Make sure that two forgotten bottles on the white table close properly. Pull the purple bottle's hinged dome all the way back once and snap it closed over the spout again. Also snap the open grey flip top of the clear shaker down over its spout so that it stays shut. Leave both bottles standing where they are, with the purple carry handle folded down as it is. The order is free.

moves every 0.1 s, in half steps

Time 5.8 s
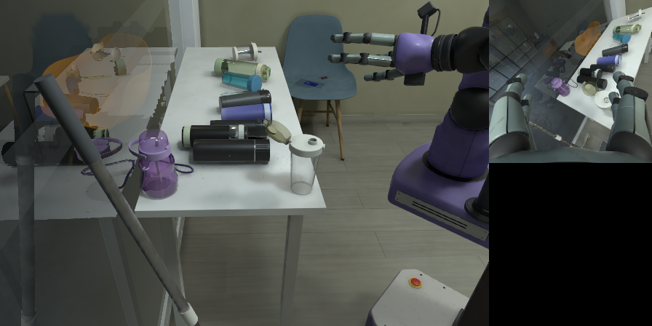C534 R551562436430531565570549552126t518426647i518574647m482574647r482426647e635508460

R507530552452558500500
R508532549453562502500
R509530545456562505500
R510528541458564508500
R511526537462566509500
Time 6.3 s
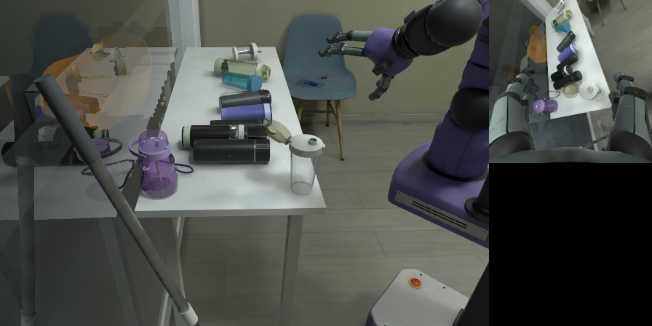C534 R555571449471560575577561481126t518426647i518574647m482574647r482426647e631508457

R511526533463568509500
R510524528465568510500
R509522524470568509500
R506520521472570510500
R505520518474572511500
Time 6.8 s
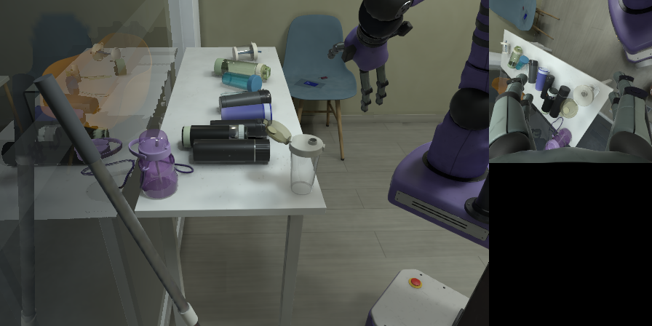C534 R558578455507578562543554428126t518426647i518574647m482574647r482426647e624509456

R503518516476572509500
R502516513479572508500
R500516513481574509500
R497516510481574507500
R493514508482574505500e479504500
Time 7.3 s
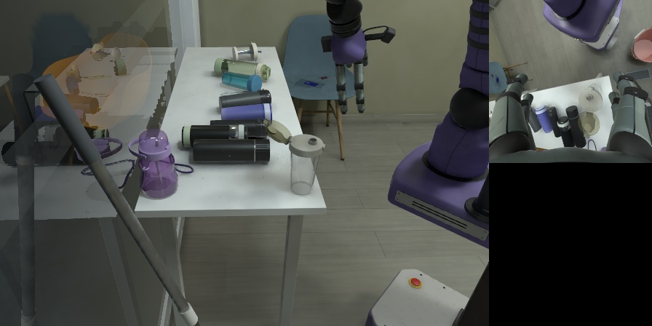C534 R559583458535590526471536411126t518426647i518574647m482574647r482426647e618510456

R491512508484574503500e481504500
R490510505484574503500e482504505
R486508506485576502500
R481506507485576500500
R479506506486574498500
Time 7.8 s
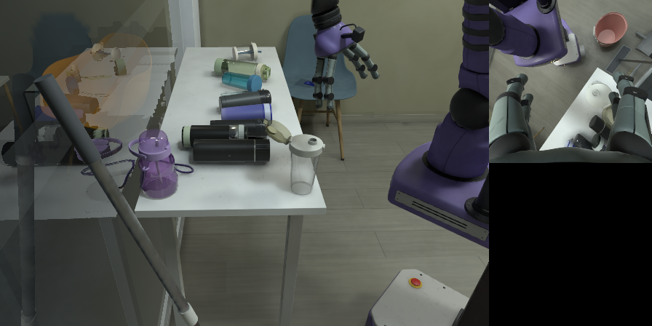C534 R555586458538592485418526449126t518426647i518574647m482574647r482426647e613512458

R479506508485574495500
R475506507483574493500
R472504508483574493500
R469502511482574490500
R467500513480574490500
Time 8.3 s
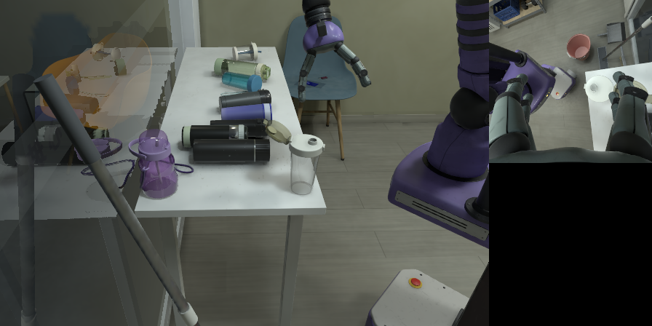C534 R547587460521584449405530511126t518426647i518574647m482574647r482426647e609513462

R462500513481572488500e491504508
R461498517479572487500e492504506
R460498519477572486500
R461496523474572488500
R459496525473570487500
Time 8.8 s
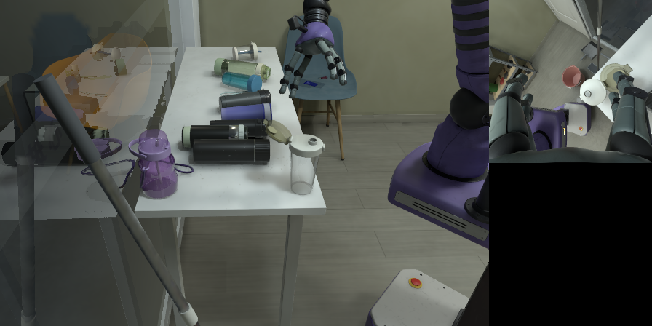C534 R535586464487569429437549560126t518426647i518574647m482574647r482426647e607513465

R457496529469568486500
R456496532467568485500
R461496530470558489500
R472496523477544493500
R483498514487528496500e503498497
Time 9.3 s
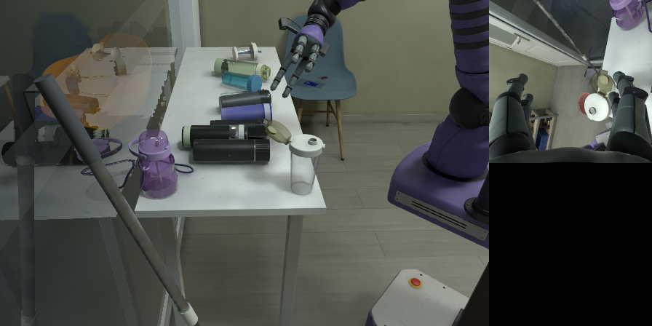C534 R524585471457554428476571567126t518426647i518574647m482574647r482426647e607513468

hold
hold
R499500502
R500498500
R499498497500500500500
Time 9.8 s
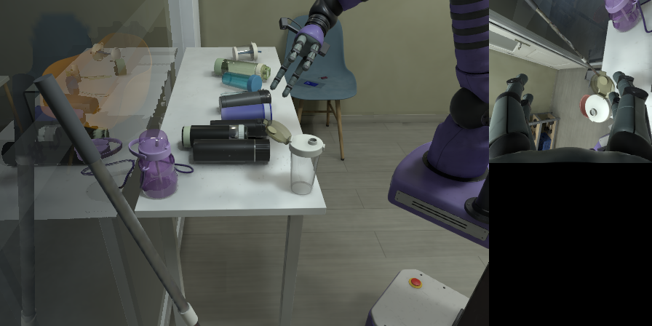C534 R523584472454552429480572566126t518426647i518574647m482574647r482426647e607513467

R495502496493498496500
R489504494482496490500
R482506492475494486500
R482508492472494483500
R482508492472494483500
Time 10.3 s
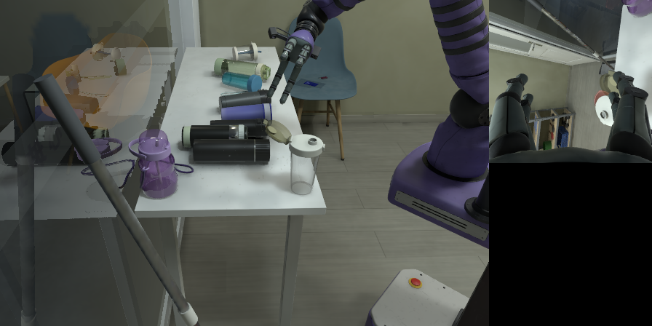C534 R519585470462542418487586550126t518426647i518574647m482574647r482426647e595518469

R482506492472494483500
R482506492473494485500
R482508492473494485500e458532527
R482508490474494483500e466530535
R482506492474494483500e469528538
